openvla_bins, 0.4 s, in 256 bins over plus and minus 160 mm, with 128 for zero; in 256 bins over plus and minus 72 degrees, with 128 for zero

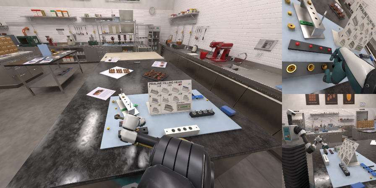R -28 244 684, 0 82 57, 37 -53 77, 20, tips 17 22 106, 17 71 107, 6 44 74, -10 40 66, -22 39 60. Base. Head -58 34. Camera 666, 0 -82 -57

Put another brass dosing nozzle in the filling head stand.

128 149 142 128 128 128 54 128 128 128 128 128 128 128 128 128 128 128 128 128 128 128 128 128 128 128 128
